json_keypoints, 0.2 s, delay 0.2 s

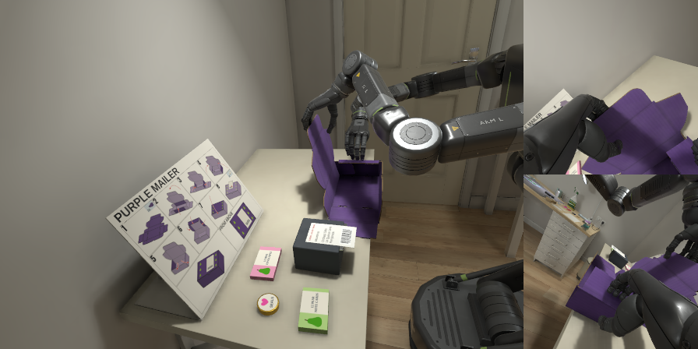R 472 -92 900, 0 35 -94, 4 94 35, 45, tips 15 17 124, 21 77 125, 4 77 125, -12 77 122, -27 79 109. L 592 30 1052, 10 -1 -100, -99 8 -10, 40, tips 15 -19 124, 21 -74 125, 4 -74 125, -12 -75 122, -28 -77 109. Base. Camera 409 942 1382, 37 -81 -45, -93 -34 -14
{"right": {"points": [472.1, -133.8, 1012.1, 470.9, -122.1, 888.3, 473.2, -61.3, 911.1], "thumb": [15.0, 17.0, 124.3], "index": [20.9, 76.7, 125.0], "middle": [4.4, 77.3, 125.2], "ring": [-12.3, 77.2, 121.7], "little": [-27.3, 79.3, 109.2]}, "left": {"points": [580.1, 31.2, 1171.4, 561.8, 32.7, 1049.0, 621.4, 28.2, 1054.8], "thumb": [14.9, -19.1, 123.9], "index": [20.8, -74.2, 125.2], "middle": [4.1, -73.9, 124.9], "ring": [-12.3, -75.0, 121.7], "little": [-27.8, -76.9, 109.4]}, "base": [0.0, 0.0, 0.000]}

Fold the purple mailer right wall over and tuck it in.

{"right": {"points": [472.3, -134.0, 1010.1, 470.8, -123.2, 886.3, 473.2, -62.0, 908.7], "thumb": [14.6, 16.9, 124.3], "index": [20.9, 76.8, 124.9], "middle": [3.9, 77.1, 125.1], "ring": [-12.2, 77.4, 121.7], "little": [-27.3, 79.5, 109.2]}, "left": {"points": [522.1, 30.1, 1179.8, 508.1, 31.9, 1056.8, 567.7, 27.4, 1064.8], "thumb": [15.0, -18.9, 123.9], "index": [20.8, -73.8, 125.1], "middle": [4.1, -74.0, 124.9], "ring": [-12.3, -74.9, 121.7], "little": [-27.7, -76.8, 109.4]}, "base": [-0.1, 0.0, 0.000]}
